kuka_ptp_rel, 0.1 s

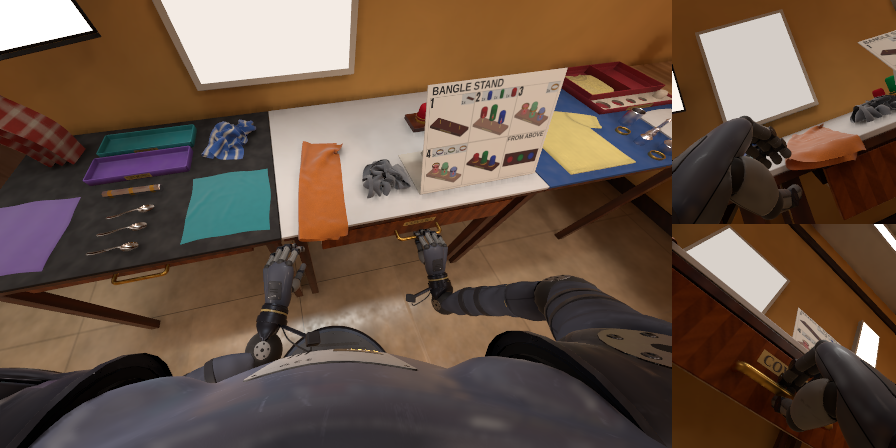R joints 30 42 -108 65 -87 -96 161, 473 -297 682, 95 14 -26, 26 5 97, 0, tips 16 39 123, 20 53 124, 4 52 124, -12 56 121, -28 54 109. L joints -17 36 -55 122 -90 -51 115, 360 76 793, 75 -31 -58, -64 -10 -77, 34, tips 15 -23 124, 21 -72 126, 4 -72 125, -12 -72 122, -28 -74 109. Torso joints 647. Base. Head -3 58. Camera 120 -4 1344, 53 -3 -85, -5 -100 0

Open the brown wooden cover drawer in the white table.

R: PTP_REL {A1 -0.19, A2 0.18, A3 -0.03, A4 0.23, A5 -0.11, A6 -0.22, A7 -0.09}
L: GRIP(34.6)
